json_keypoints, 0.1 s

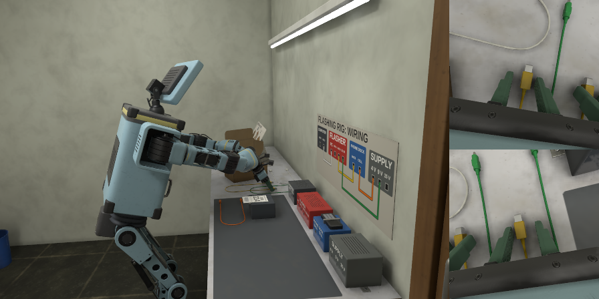R 672 -13 16, 50 -16 -85, -34 -94 -2, 37. L 713 100 15, 49 -17 -86, -34 -94 0, 37. Base. Camera -159 -1515 647, 34 91 -23, 93 -36 -6
{"right": {"points": [612.5, 6.7, 118.0, 681.9, 14.2, 16.3, 662.7, -39.6, 15.3]}, "left": {"points": [654.4, 120.4, 118.1, 703.4, 72.9, 15.4, 722.4, 126.4, 15.4]}, "base": [0.0, 0.0, 0.000]}

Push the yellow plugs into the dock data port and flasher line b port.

{"right": {"points": [614.8, 6.4, 116.5, 684.0, 13.9, 14.6, 664.7, -39.8, 13.6]}, "left": {"points": [654.8, 120.8, 117.1, 704.3, 72.5, 15.0, 723.4, 126.1, 14.8]}, "base": [0.1, -0.1, -0.001]}
